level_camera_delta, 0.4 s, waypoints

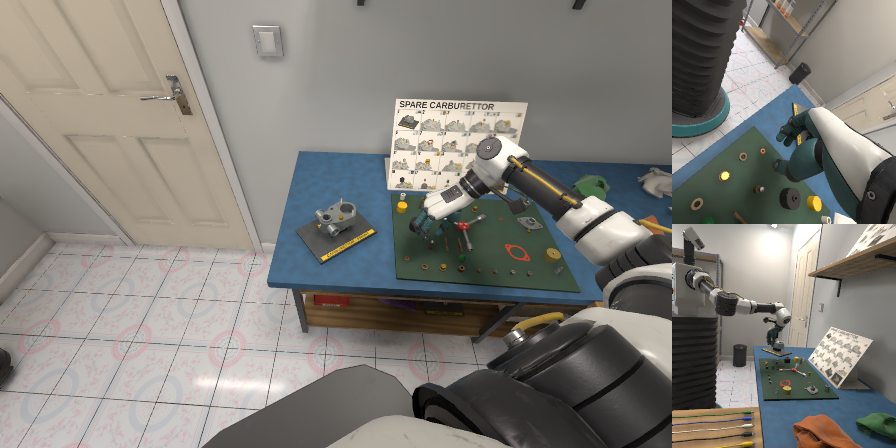R 246 558 447, -5 100 0, -98 -5 -21, 24, tips 15 27 124, 24 67 125, 6 67 125, -10 40 66, -21 39 59. Base. Head -26 49. Camera 694, 0 76 65, 100 0 0

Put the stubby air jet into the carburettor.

R541503480500453499501t500500500m500500500r500500500l500500500 B500500500 E501500
